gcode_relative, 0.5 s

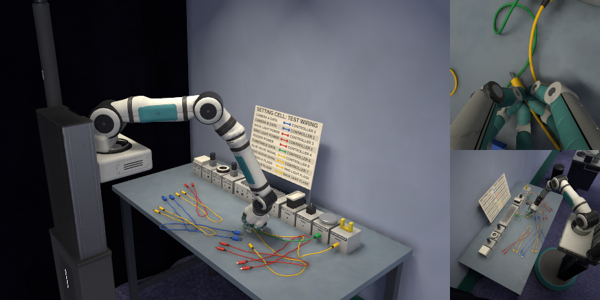R 557 -216 837, 25 56 -79, -33 -72 -62, 7, tips 0 -11 145, 11 -4 146, 8 8 145, -9 9 144, -11 -4 146. Base. Camera -523 -1367 1748, 59 73 -34, 78 -63 0

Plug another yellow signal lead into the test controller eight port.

G91 G1 X0.0 Y0.0 Z0.0 A0.0 B0.0 C0.0 S0.0
M100 (thumb) 0.0 -3.3 2.5
M100 (index) 4.8 -1.8 3.2
M100 (middle) 2.6 4.9 3.2
M100 (ring) -2.9 4.0 2.8
M100 (little) -4.2 -0.5 2.9
